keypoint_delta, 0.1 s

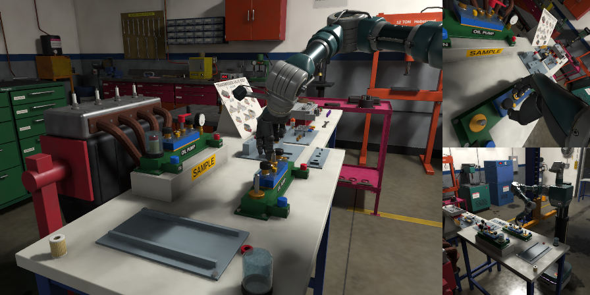R 118 255 814, 0 100 0, -10 0 99, 34, tips 14 22 124, 24 71 125, 7 72 125, -10 40 66, -22 39 59. Base. Camera 392, 0 28 96, 100 1 0

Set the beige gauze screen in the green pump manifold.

R499484500502501496501501504t499499500i500501501m499500500r500500499l500500500 B500500500
